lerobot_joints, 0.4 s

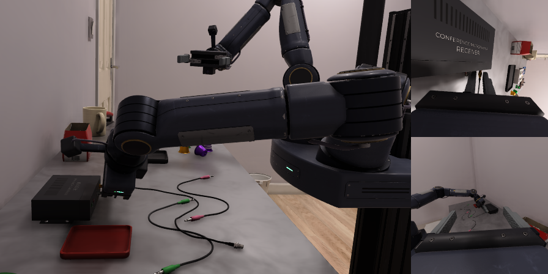R joints 26 8 6 129 78 70 37, 397 -119 1074, 40 91 -7, 92 -40 1, 110. L joints 54 74 69 71 141 -57 3, 608 238 824, 26 -72 -65, 0 -67 74, 14. Torso joints 470. Camera 537 958 1058, -15 -97 -18, -99 14 6
{"right_j1.pos": 26.0, "right_j2.pos": 8.3, "right_j3.pos": 6.0, "right_j4.pos": 128.6, "right_j5.pos": 77.6, "right_j6.pos": 69.6, "right_j7.pos": 37.5, "right_grip.pos": 100, "left_j1.pos": 53.8, "left_j2.pos": 73.8, "left_j3.pos": 68.5, "left_j4.pos": 71.1, "left_j5.pos": 140.8, "left_j6.pos": -57.3, "left_j7.pos": 3.4, "left_grip.pos": 13, "t1.pos": 470.2}

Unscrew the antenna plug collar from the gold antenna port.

{"right_j1.pos": 25.9, "right_j2.pos": 8.3, "right_j3.pos": 6.0, "right_j4.pos": 128.6, "right_j5.pos": 77.6, "right_j6.pos": 69.6, "right_j7.pos": 37.5, "right_grip.pos": 100, "left_j1.pos": 30.1, "left_j2.pos": 55.0, "left_j3.pos": 43.3, "left_j4.pos": 81.8, "left_j5.pos": 114.8, "left_j6.pos": -53.7, "left_j7.pos": 33.3, "left_grip.pos": 13, "t1.pos": 470.1}
